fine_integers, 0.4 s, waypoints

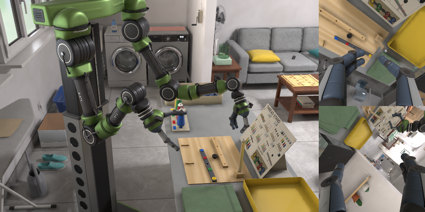R 540 -169 1292, 62 61 -50, -20 73 65, 126, tips 0 -75 146, 12 74 147, -12 74 147. L 660 295 1095, -1 0 -100, 88 -47 -1, 30, tips 0 24 146, 12 -23 146, -12 -23 146. Base. Camera 1007 -1124 1932, -45 77 -45, 87 50 0
54049,-16916,129242,740,22416,9418,12610,0,-7487,14558,1151,7367,14673,-1152,7367,14672,66045,29464,109474,-26911,-16086,138,3030,0,2412,14567,1152,-2325,14626,-1151,-2331,14628,0,0,0

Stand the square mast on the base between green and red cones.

54012,-16895,129251,701,22467,9437,12610,0,-7483,14560,1152,7361,14675,-1152,7361,14675,69626,27237,108258,-27364,-15500,48,3046,0,2459,14562,1152,-2340,14623,-1152,-2342,14622,37,21,3
